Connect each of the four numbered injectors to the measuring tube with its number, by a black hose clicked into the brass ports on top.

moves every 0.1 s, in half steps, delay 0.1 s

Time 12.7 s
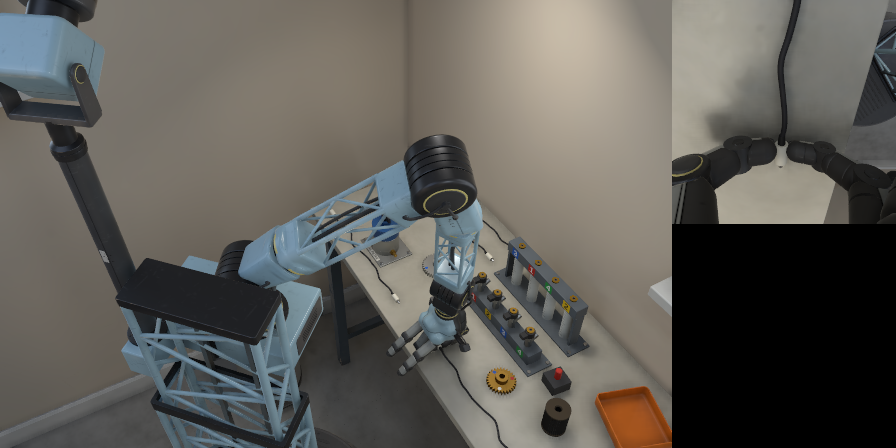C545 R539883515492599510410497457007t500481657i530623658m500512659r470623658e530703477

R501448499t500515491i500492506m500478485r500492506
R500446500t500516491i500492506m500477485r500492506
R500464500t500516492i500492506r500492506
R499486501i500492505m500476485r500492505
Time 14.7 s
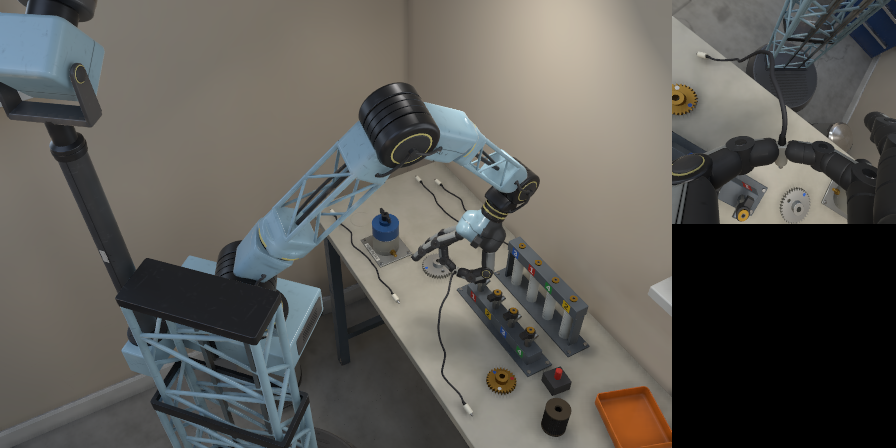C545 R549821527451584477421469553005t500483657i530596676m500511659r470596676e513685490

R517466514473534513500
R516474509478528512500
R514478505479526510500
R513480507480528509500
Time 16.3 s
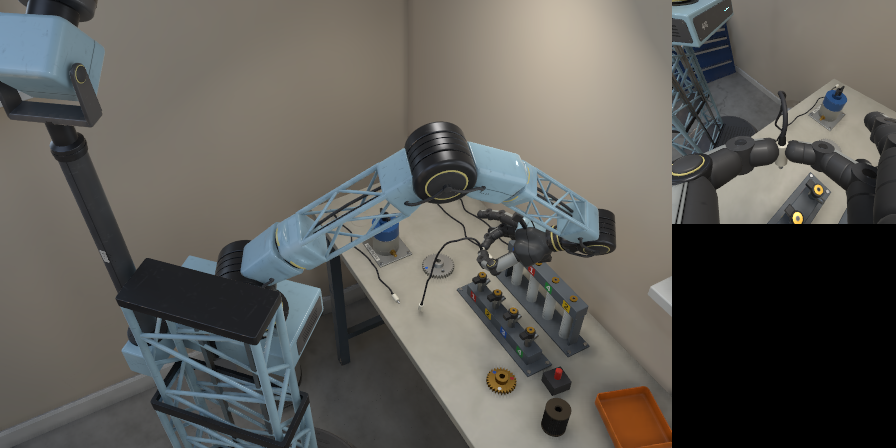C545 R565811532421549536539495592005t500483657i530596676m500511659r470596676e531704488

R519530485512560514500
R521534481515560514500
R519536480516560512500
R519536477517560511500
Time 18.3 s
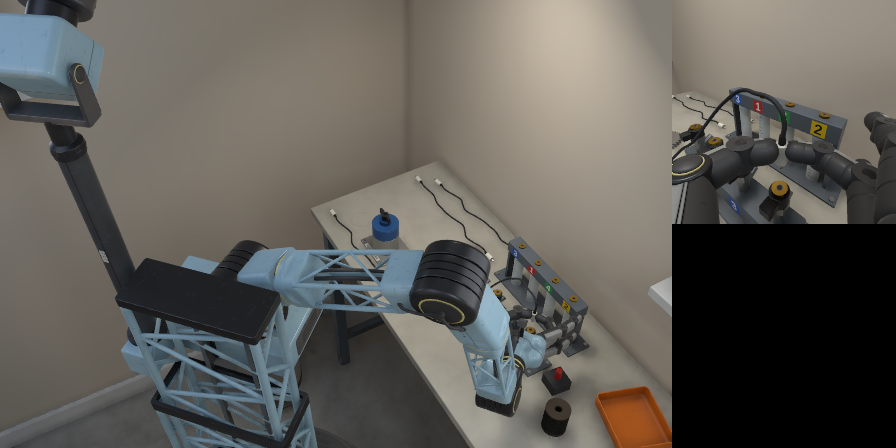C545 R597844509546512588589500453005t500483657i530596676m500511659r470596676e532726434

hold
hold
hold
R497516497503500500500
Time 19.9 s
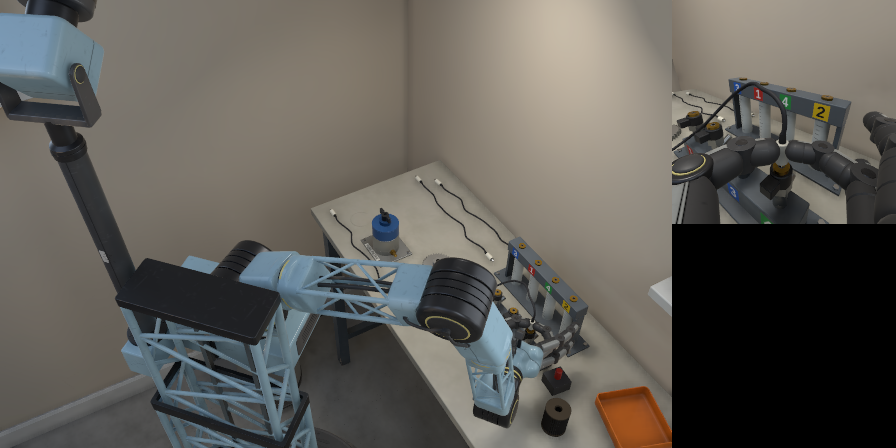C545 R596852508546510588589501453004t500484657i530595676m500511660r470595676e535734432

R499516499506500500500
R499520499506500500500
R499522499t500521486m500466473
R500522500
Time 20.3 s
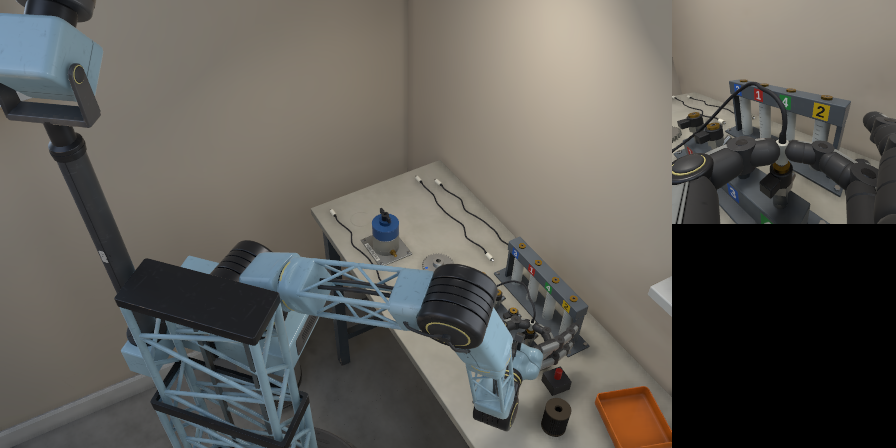C545 R596853508546507588589501454004t500484657i530595676m500511660r470595676e535737431

hold
hold
R500514500500500503500
R500514500502500504500
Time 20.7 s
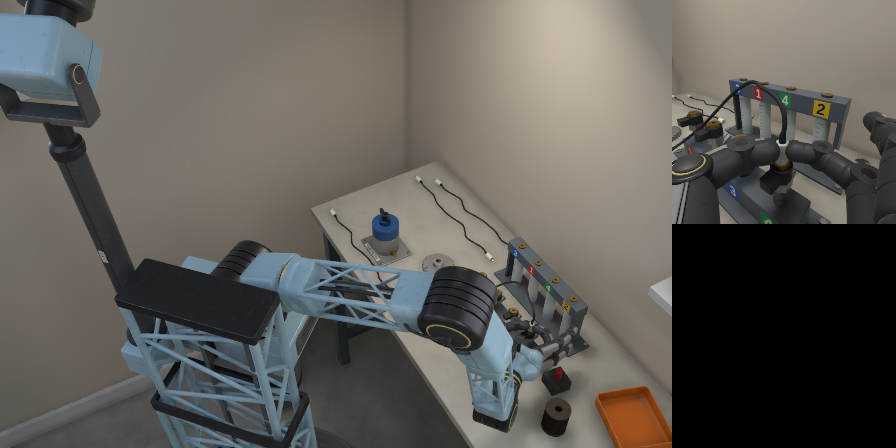C545 R596854508546507588589501454004t500484657i530595676m500511660r470595676e536738430

hold
hold
R500508500
R500504500
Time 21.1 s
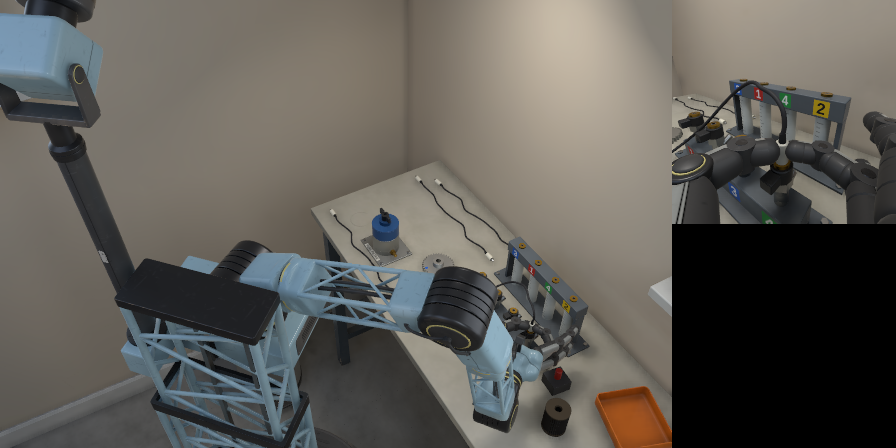C545 R596854508546507589589503454004t500484657i530595676m500511660r470595676e536738430

R500500500
R500498500
hold
R500498500
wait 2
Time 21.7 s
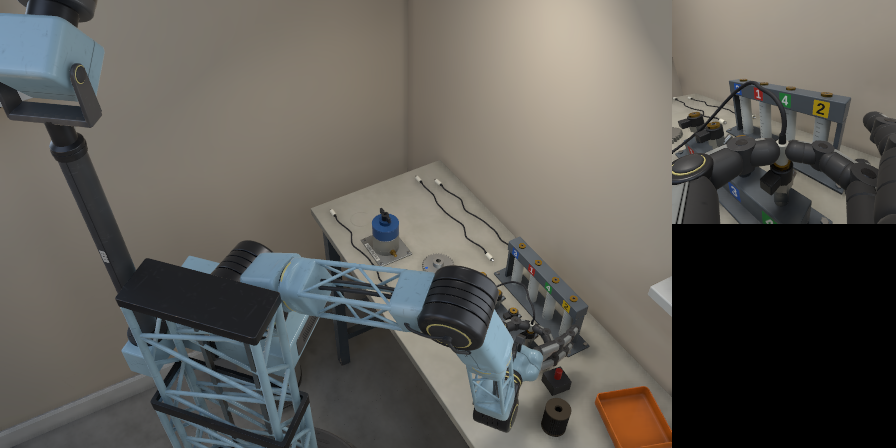C545 R596853508546507589589503454004t500484657i530595676m500511660r470595676e535737430

Rt500511494m500480489
Rt500500499m500499500
Rt500499500m500500501
Rm500500499
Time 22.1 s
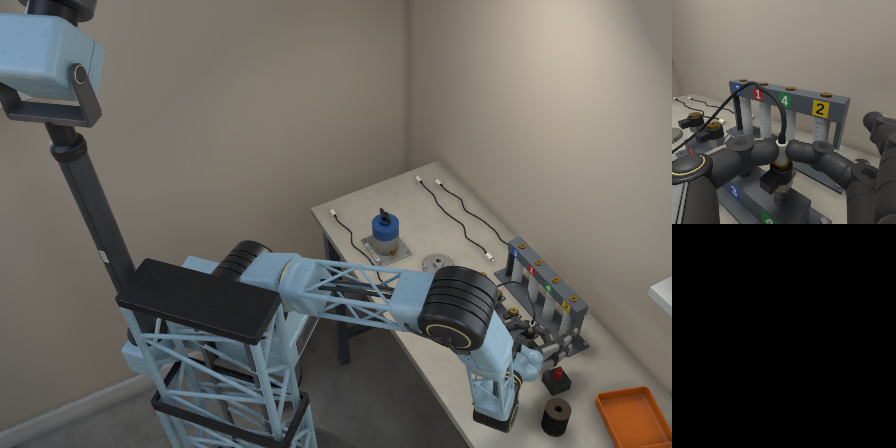C545 R596853508546507588589503454006t500482657i530595676m500512661r470595676e535737430

Rt500500499m500500499
Rt500499499i500502499m500501499r500502499
Rt500495500i500504498m500505500r500504498
Rt500491501i500516492m500511500r500516491
Rt500489501i500520489m500512500r500520489
Rt500494501i500516490m500507500r500516490
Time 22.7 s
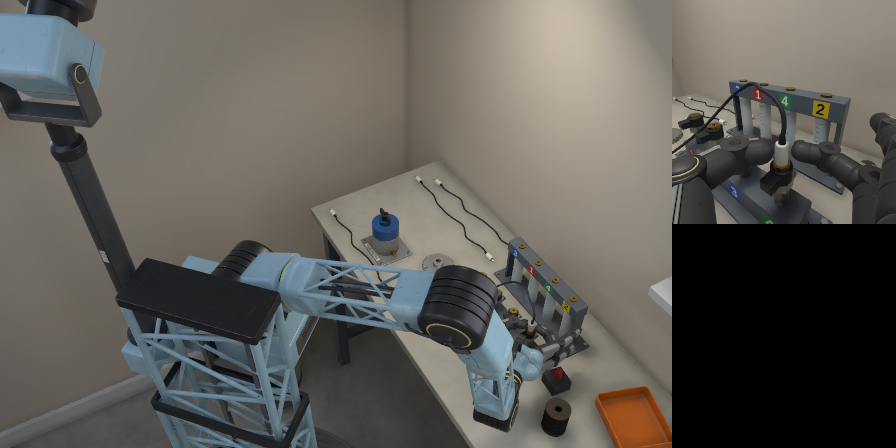C545 R596853508546507589589503454020t500476657i530605671m500520660r470604671e535737430

Rt500499501i500514490r500512492
Ri500510492r500510492
Rt500502500i500507494r500508494
Rr500505496
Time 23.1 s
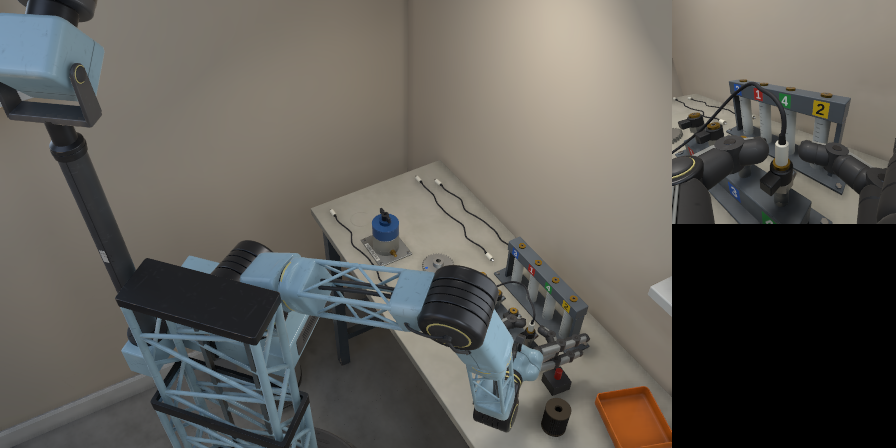C545 R596853508546507589589503454028t500473658i530622659m500525660r470621660e535737430

R493496487i500504496e503492511
R482490464e502480521
R469484437i500505496e493472510
R457482418e492472509
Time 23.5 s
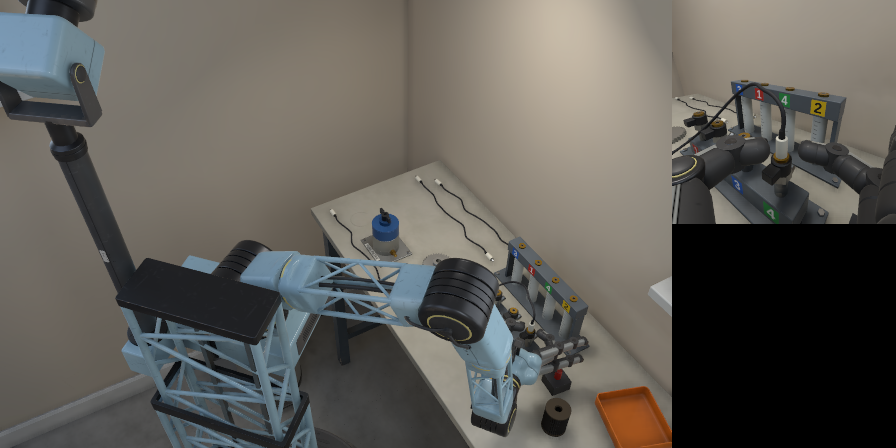C545 R594852503546508588589503454027t500474658i530621660m500525660r470625657e535735432

R454478412497500503500e484462502
R454476423492500509500e475448501
R459474445482500519500
R462474470475500529500
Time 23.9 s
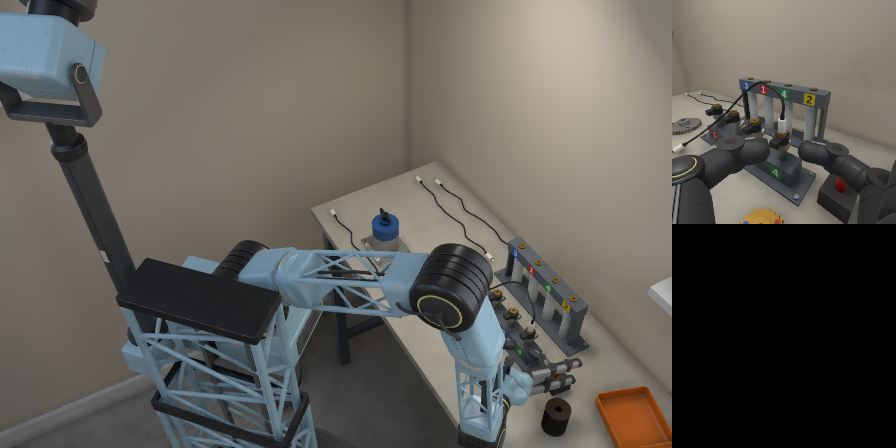C545 R585848487546513588588505453027t500474658i530625657m500525660r470625657e532727433

R469472492470500535500
R466472507467502538500
R464470515466506539500
R460470531467510538500
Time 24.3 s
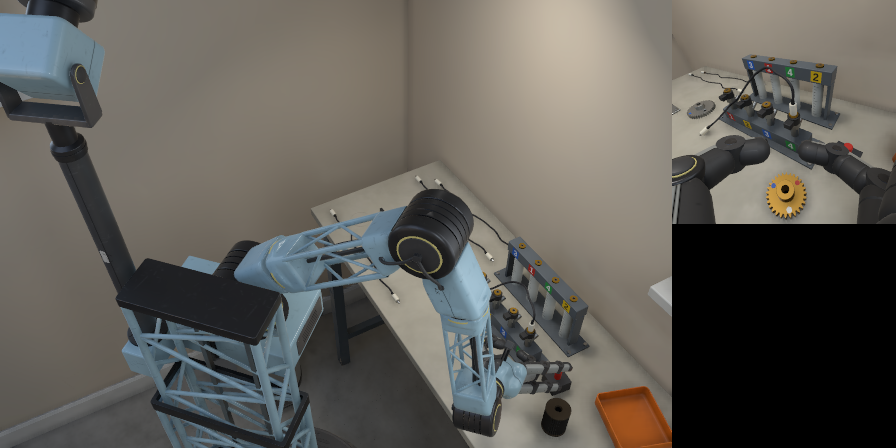C545 R577843485541541581585516449027t500474658i530625657m500525660r470625657e524706444

R456472546467514538500
R449474559467518538500
R445474575468524536500
R442478591468530536500e408414600
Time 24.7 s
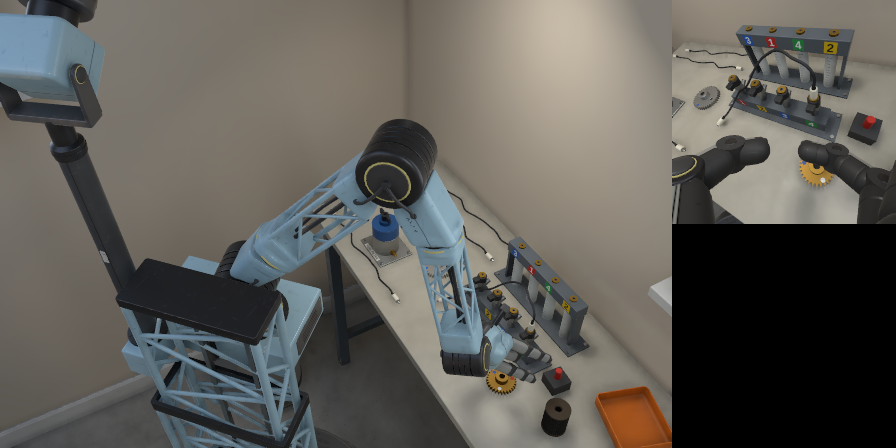C545 R568838494535568565572524435027t500474658i530625657m500525660r470625657e511685465

R441484601473534535500e409428590
R442488608475536532500e419444586
R442496613477538528500e432460584
R445504619478540526500
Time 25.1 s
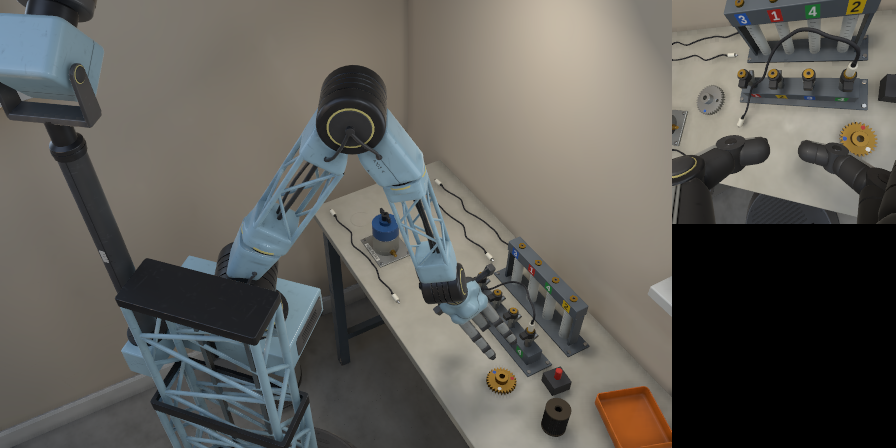C545 R556836514531585543547525415027t500474658i530625657m500525660r470625657e494670484

R452510603482536522500
R468510574489528514500
R477510553493520510500
R481512546493518510500
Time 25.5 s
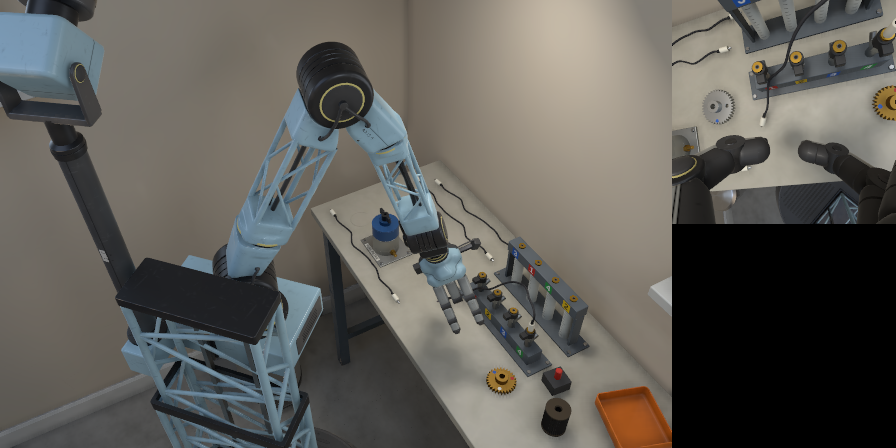C545 R548837532527593526522520405027t500474658i530625657m500525660r470625657e486667497

R483514547492516509500e524512484
R482518554490520510500e538520486
R474536577486534515500e559536520
R471556591478542518500e578556557
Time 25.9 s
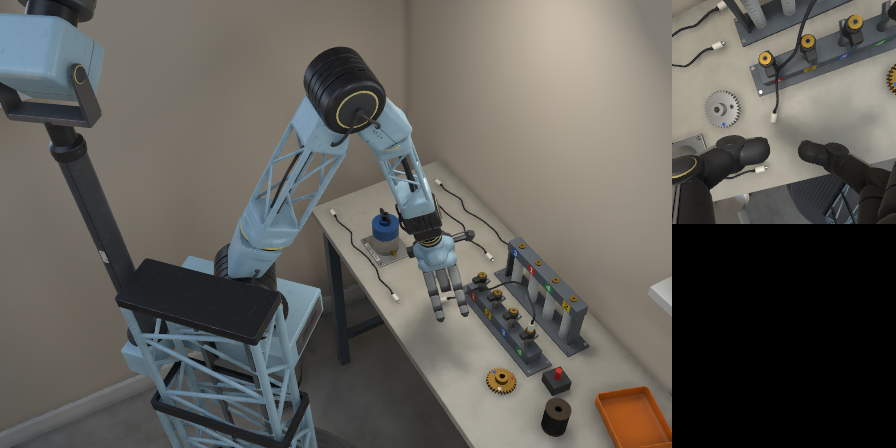C545 R543841542524596516507515401027t500474658i530625657m500525660r470625657e490669497

R482572580472540518500e587572580
R494578555471532516500
R505578530475524512500
R513578510486512506500
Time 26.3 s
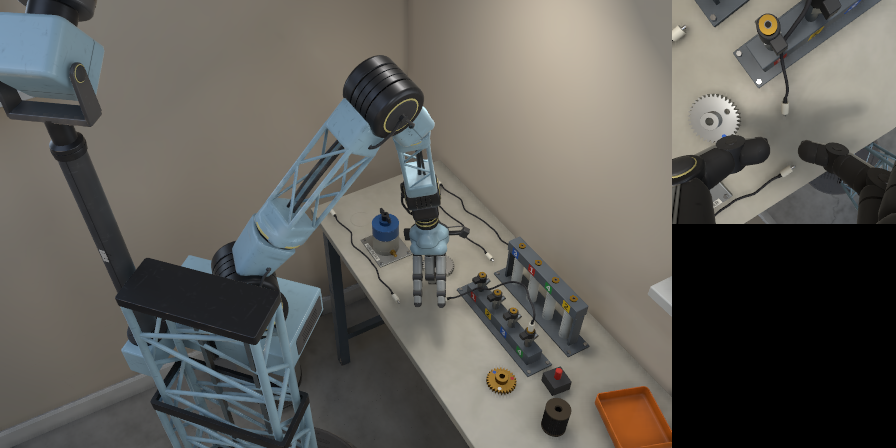C545 R540855556513599492479495402027t500474658i530625657m500525660r470625657e507682510

R514560497496504502500
R508530494
hold
hold
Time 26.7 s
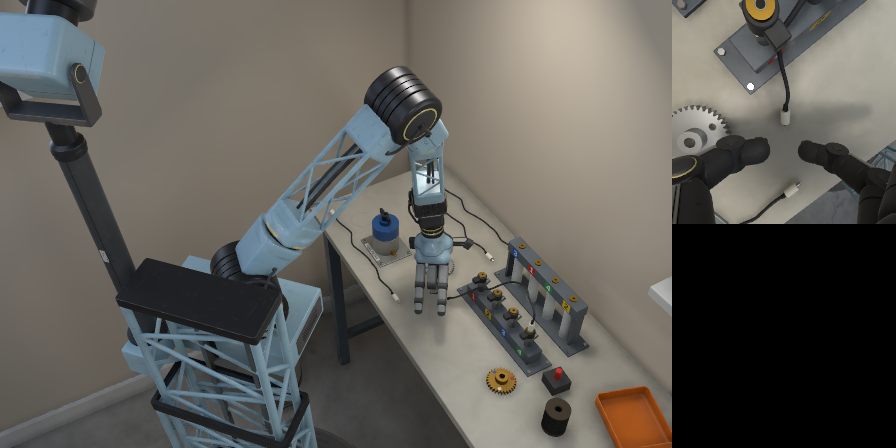C545 R542865556511599488475491404027t500474658i530625657m500525660r470625657e516693518

R500500500
R505514494500498503500
R515542487502494507500
R522564482503492511500
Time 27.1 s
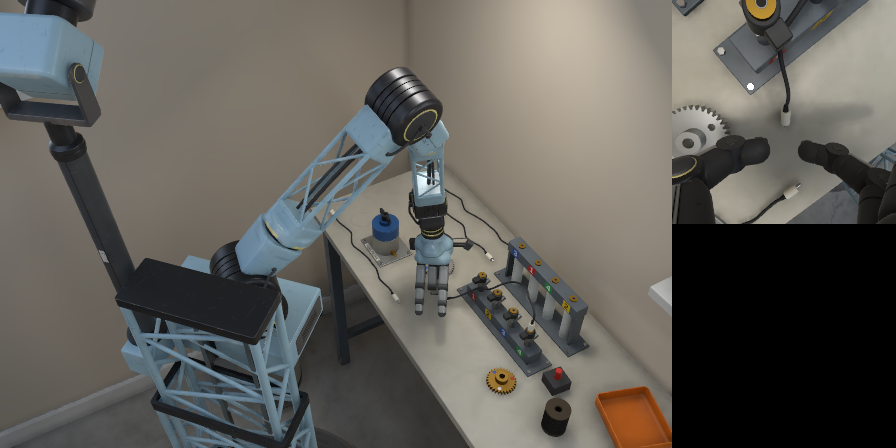C545 R543867556510599488477491403027t500474658i530625657m500525660r470625657e517694518

R521570484
R515558490502498504500
R508542494
R507526496
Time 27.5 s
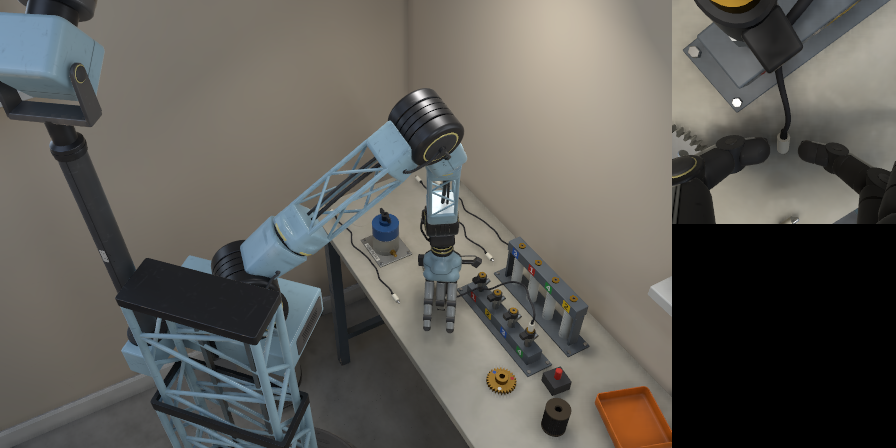C545 R547880553505599490480491402027t500474658i530625657m500525660r470625657e527705516

R506512497
hold
hold
hold
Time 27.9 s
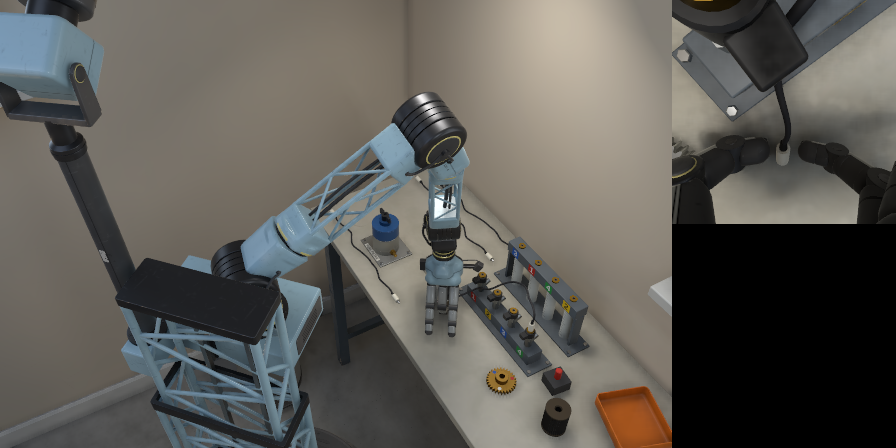C545 R548883553505599490480491402027t500474658i530625657m500525660r470625657e529708517

Rt500503500m500497500
Rt500505500m500495500
Rm500495500
Rt500504500m500495500
Rt500503500m500495500
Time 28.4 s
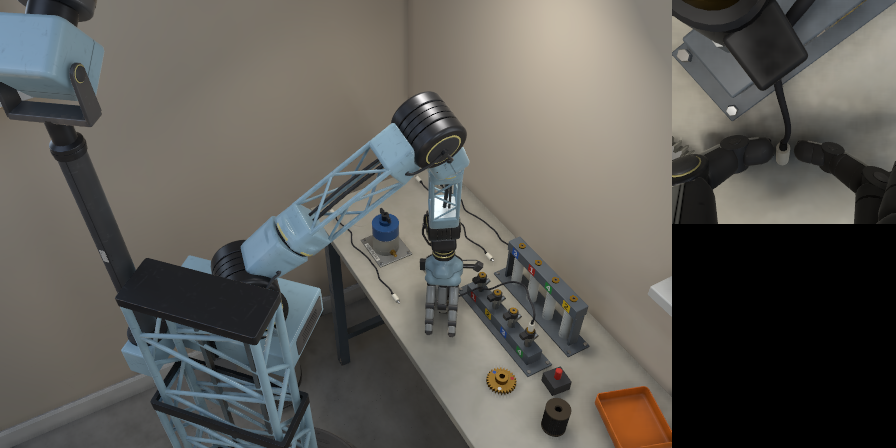C545 R548883553505599490480491402019t500478658i530625657m500520660r470625657e529707517

Rt500503500m500495500
Rt500503500m500495500
Rt500504500m500495500
Rt500501499i500499500m500496498
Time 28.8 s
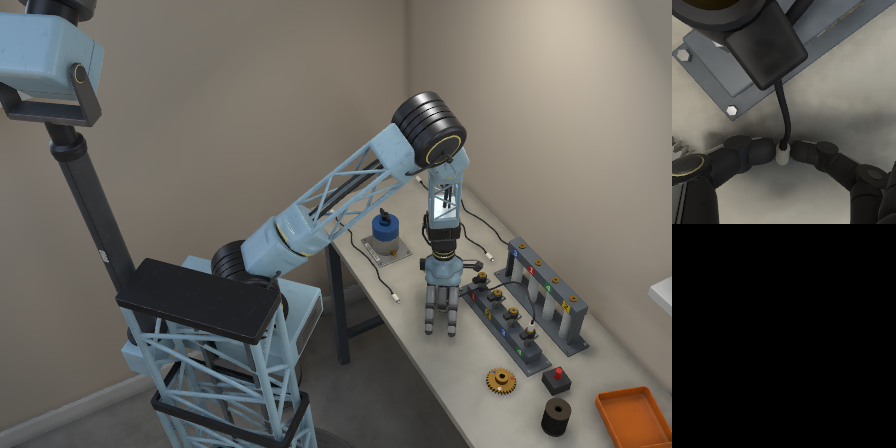C545 R548883553505599490480491402011t500480658i530625657m500515661r470625657e529707517

Rt500507495i500496503m500486492r500497503
Rt500513491i500493506m500477484r500493506
Rt500516490i500492506m500475483r500491508
Rt500517491i500492506m500475484r500492506
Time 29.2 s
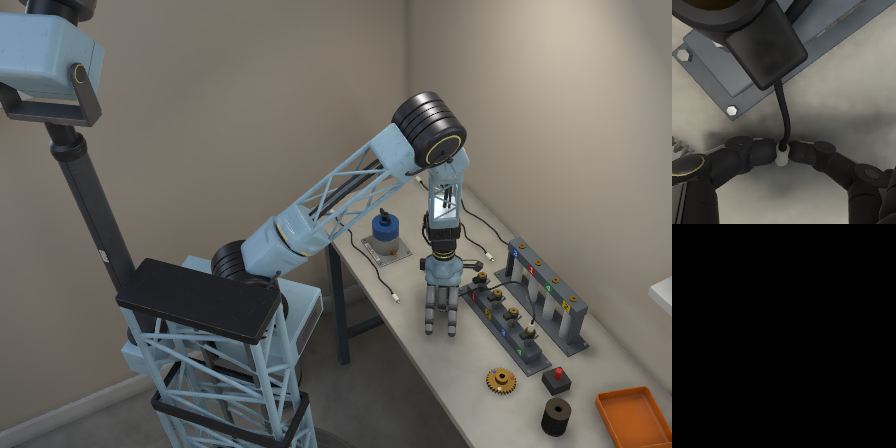C545 R548883553505599490480491402007t500482657i530620661m500512659r470620661e529707517

Rt500516491i500492506r500492506
Ri500492505r500493505
Ri500492505
Ri500492505
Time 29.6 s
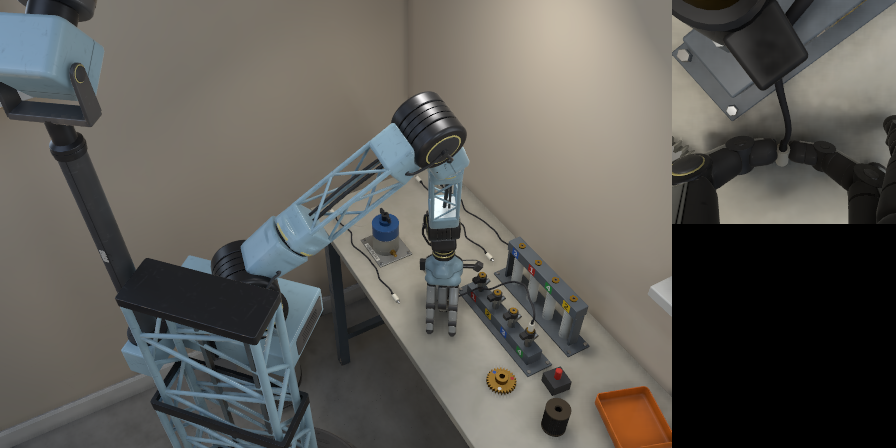C545 R548883553505599490480491402007t500483657i530610668m500513659r470607671e529707517

Ri500492505r500501499
R499498499i500492505
R497494500i500491504
R499486501
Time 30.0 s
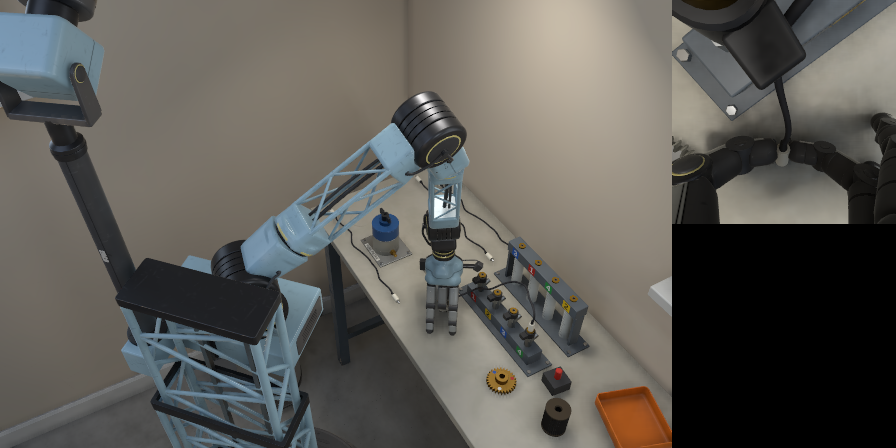C545 R547882552505599490480491402007t500483657i530600674m500513659r470604672e529707517

R497472503
R499456501
R500444500
R499452499
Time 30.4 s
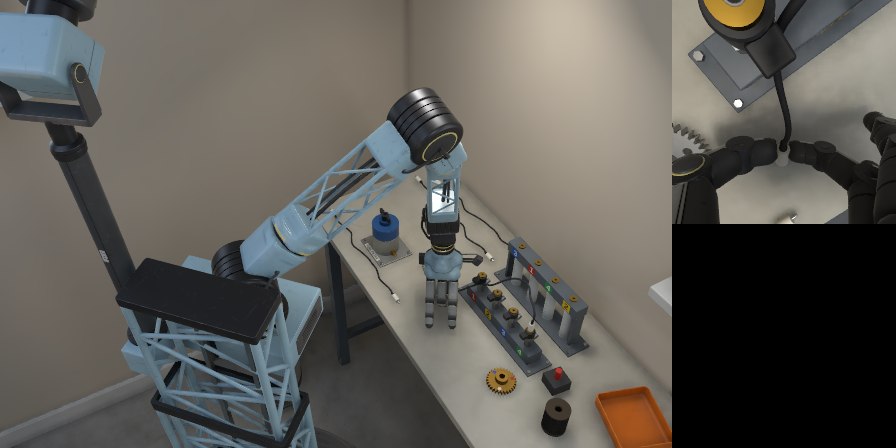C545 R547876553506599490480491402007t500483657i530595676m500513659r470603673e527703514

R499474499
hold
hold
hold
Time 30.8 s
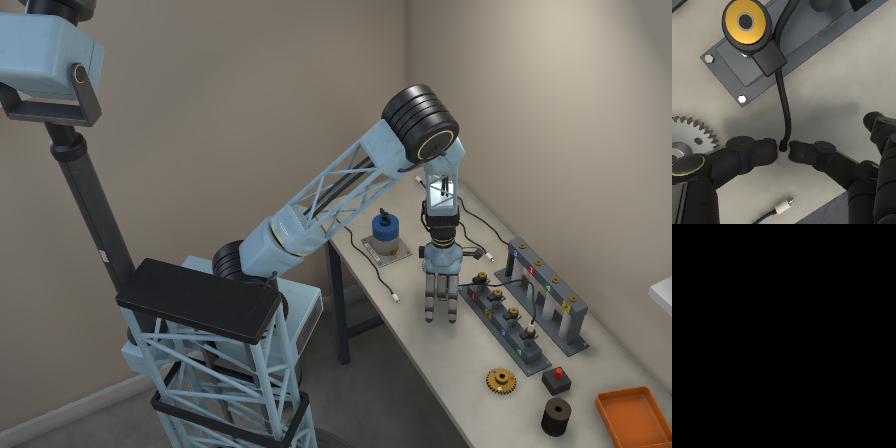C545 R547871553505599490480491402007t500483657i530595676m500513659r470603673e524699510

hold
R501522501
R503544500
R501558499
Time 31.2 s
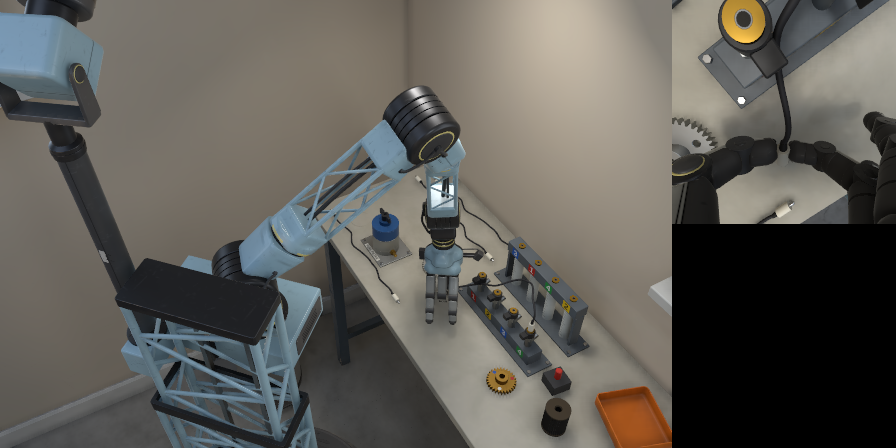C545 R547874553505599490480491402007t500483657i530595676m500513659r470603673e525700511

R501554499
R500534500
hold
hold
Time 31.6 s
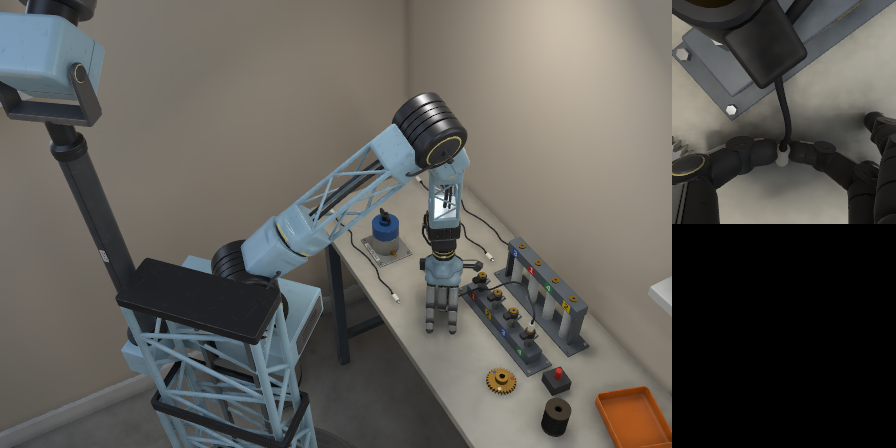C545 R548883553505599489480490402007t500483657i530595675m500513659r470604673e529708516

hold
Rt500512494m500480489r500502499
Rt500504498m500492497r500501499
Rt500499500m500499500r500501500
Rm500500499r500498501
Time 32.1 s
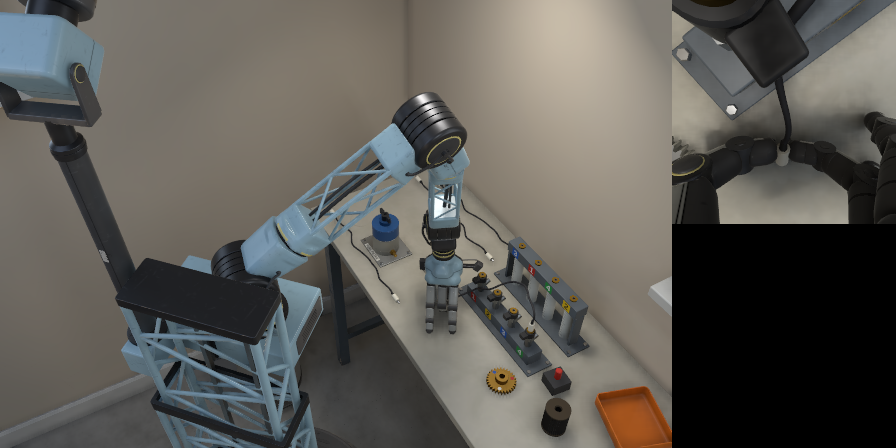C545 R547883553505599489480490402007t500482657i530595676m500513660r470604673e529708516

Rt500500499m500500499
Rt500500499m500500499r500498501
Rt500497499i500504498m500503499r500501500
Rt500496499i500505498m500504499
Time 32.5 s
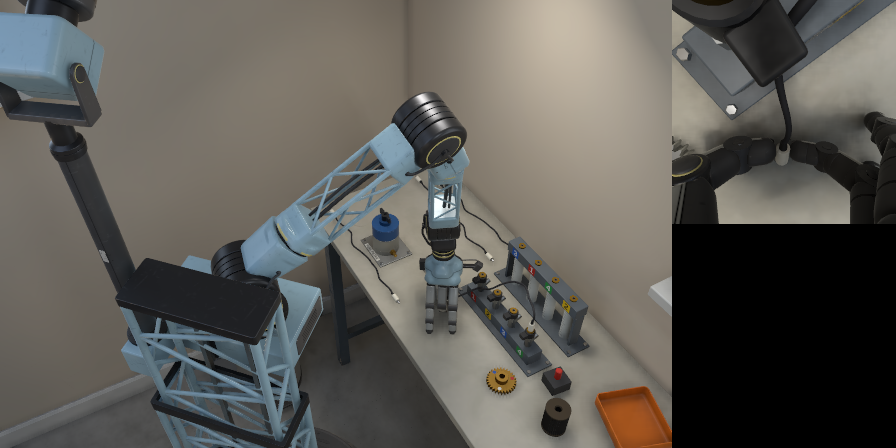C545 R547883553505599489480490402011t500480657i530595676m500515660r470604673e529708517

Rt500496500i500505498m500504499
Rt500499500i500501499m500502500
Rt500501500i500499500r500499501
hold
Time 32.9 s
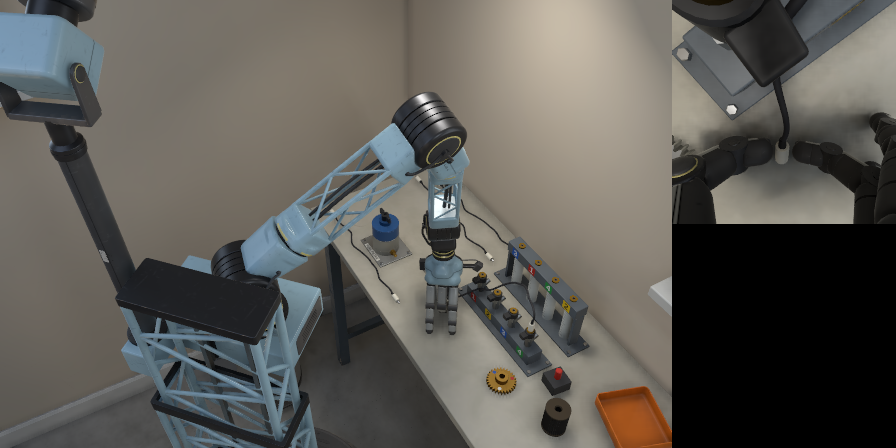C545 R547883553505599489480491402019t500477657i530600674m500519659r470605672e529708517

Rm500499500r500499500
R500498500r500502498
R499496501
R499496501
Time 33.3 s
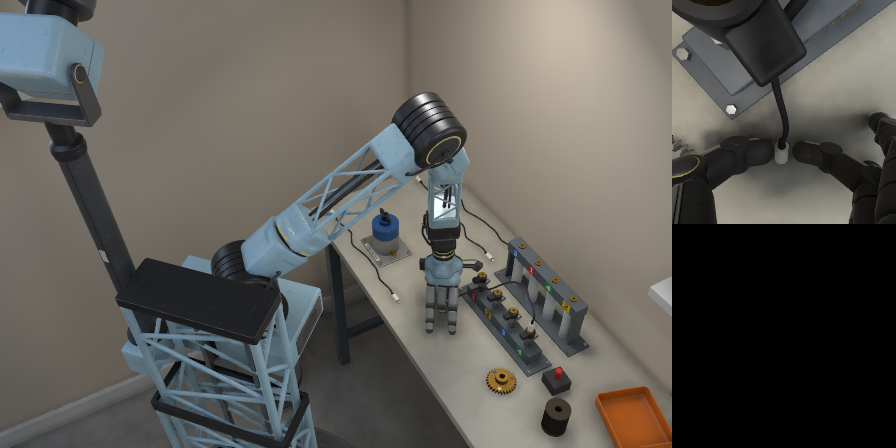C545 R547882553505599489480491402017t500478656i530599674m500518659r470603673e529707516

hold
hold
Rr500504497
Rt500501501i500526483m500500501r500520485
Rt500504501m500497501r500523482
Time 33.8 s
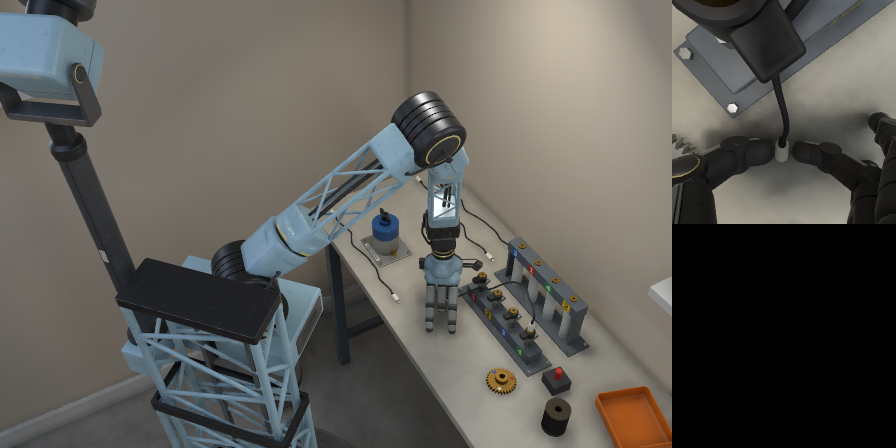C545 R547882553505599490480491402016t500478656i530599674m500518659r470602674e529707516

Rm500496501r500521484
Rt500505501m500496501
Rm500495500
Rt500502499i500500501m500495497r500503497
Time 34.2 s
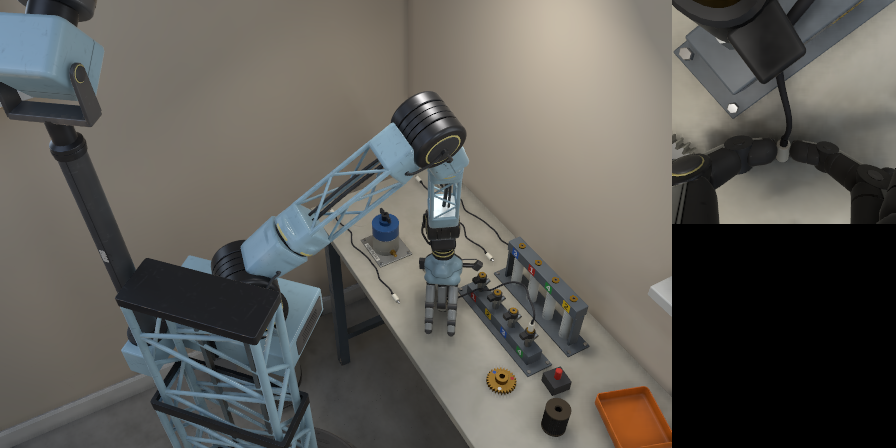C545 R547882553505599490480491402011t500481658i530624657m500515660r470621661e529707516

Rt500507495i500494505m500485490r500499501
Rt500514490i500493506m500476483r500495504
Rt500515490i500490508m500475483r500493506
Rt500516491i500494505m500475484r500492506
